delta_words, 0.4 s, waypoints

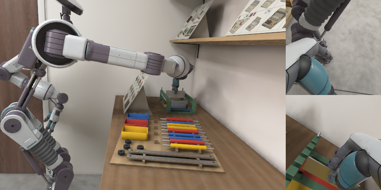R 278 345 1666, -2 99 12, -8 -12 99, 0, tips 21 48 152, 33 65 154, 9 65 154. L -711 661 1560, -62 78 8, -40 -40 83, 119, tips 21 14 152, 30 -130 154, 6 -130 154. Base. Camera 1280, 1 23 97, 100 -6 0

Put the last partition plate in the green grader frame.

R down 29 away 1 tipaway 0t503526489i497487495m498487493 L right 0i500500500m500500500 B500500500
